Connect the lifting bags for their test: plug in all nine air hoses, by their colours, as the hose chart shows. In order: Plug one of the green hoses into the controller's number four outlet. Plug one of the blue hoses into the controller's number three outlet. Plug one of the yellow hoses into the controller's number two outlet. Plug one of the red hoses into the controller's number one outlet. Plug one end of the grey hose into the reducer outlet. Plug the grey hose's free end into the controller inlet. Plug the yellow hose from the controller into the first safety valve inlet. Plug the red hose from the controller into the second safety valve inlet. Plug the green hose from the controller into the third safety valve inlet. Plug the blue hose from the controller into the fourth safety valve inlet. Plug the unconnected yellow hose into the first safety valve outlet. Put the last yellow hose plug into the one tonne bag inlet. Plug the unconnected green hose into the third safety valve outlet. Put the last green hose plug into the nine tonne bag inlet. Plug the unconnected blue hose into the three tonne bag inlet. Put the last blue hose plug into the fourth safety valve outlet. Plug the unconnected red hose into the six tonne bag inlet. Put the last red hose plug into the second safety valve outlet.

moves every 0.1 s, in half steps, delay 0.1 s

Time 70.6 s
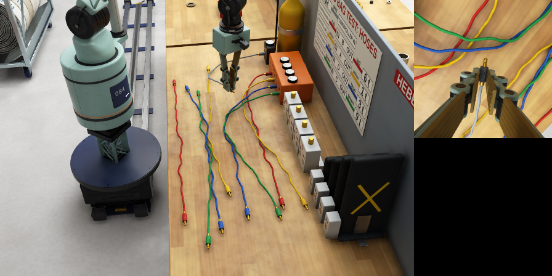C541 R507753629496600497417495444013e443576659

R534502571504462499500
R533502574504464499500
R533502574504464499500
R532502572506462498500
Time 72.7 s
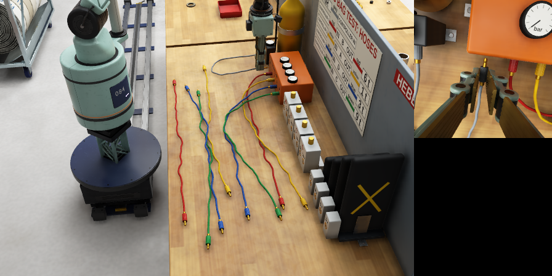C541 R541760674500600500508500400013e464586684

R516500504
R520500504
R520500502
R521500502
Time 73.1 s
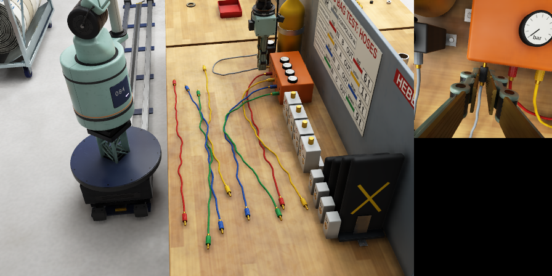C541 R543760675500600500508500400013e466588685

R528502504
R526502504
R526502503501498498500
R524504503
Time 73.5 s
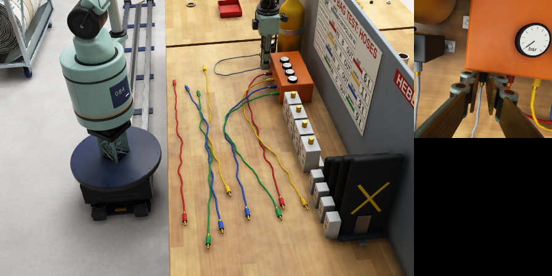C541 R546760675498600499507499400013e468590685

R516504504
R507504504
R501502502
R499502502
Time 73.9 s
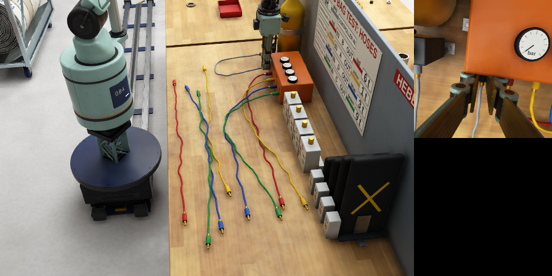C541 R547760675499600499508499400013e468590685

R497502503
hold
hold
R497502503502498501515
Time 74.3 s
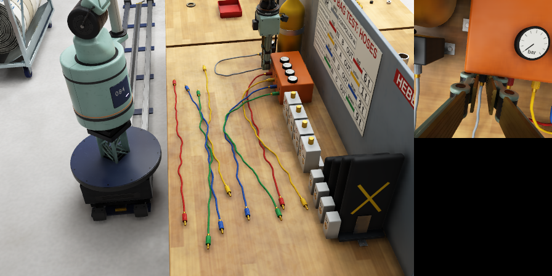C541 R547760675500600499508499400013e467589685

hold
hold
R499500502500500500500
hold
